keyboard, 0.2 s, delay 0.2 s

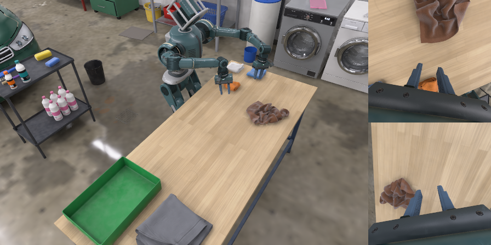R 220 1099 1410, 14 98 -15, -97 16 15, 37. L 480 1150 1639, -13 98 -13, -92 -17 -36, 34. Base. Camera 1350, -3 69 72, 100 4 0

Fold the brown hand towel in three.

R> d19 f12 w4 k2 q6 l1 L> a2 f12 s5 i1 e7 l3
